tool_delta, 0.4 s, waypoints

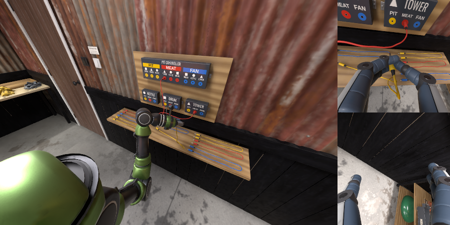R 379 778 111, 61 47 64, 67 -74 -9, 126, tips 0 -75 146, 12 74 147, -12 74 147. L 57 424 520, 50 56 66, 83 -9 -55, 0, tips 0 8 144, 12 2 142, -12 -12 147. Base. Head 27 34. Camera 1515, 0 57 82, 100 0 0

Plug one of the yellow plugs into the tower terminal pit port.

R500500500500500500500t500500500i500500500m500500500 L549499577491506510500t500488495i500504499m500522489 B500501500
